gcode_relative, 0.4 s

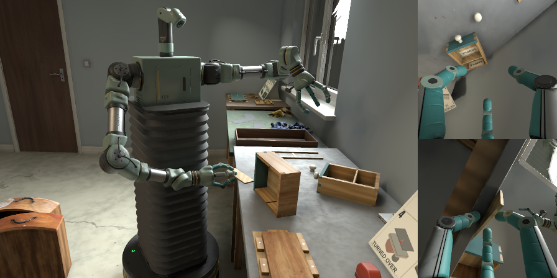R 339 172 827, 25 97 1, 0 0 100, 32, tips 0 -24 147, 21 12 146, -21 12 146. L 470 497 1130, 48 31 -82, -64 76 -8, 85, tips 0 51 147, 43 -25 147, -44 -26 146. Base. Camera 1309 -467 1365, -84 45 -31, 47 88 1

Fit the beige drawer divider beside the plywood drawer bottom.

T1 G91 G1 X0.0 Y0.0 Z0.0 A0.0 B0.0 C0.0 S17.9
T1 M100 (thumb) 0.0 6.5 0.0
T1 M100 (index) -4.7 -2.4 0.1
T1 M100 (middle) 4.7 -2.4 0.1
T2 G91 G1 X0.0 Y0.0 Z0.0 A0.0 B0.0 C0.0 S85.4
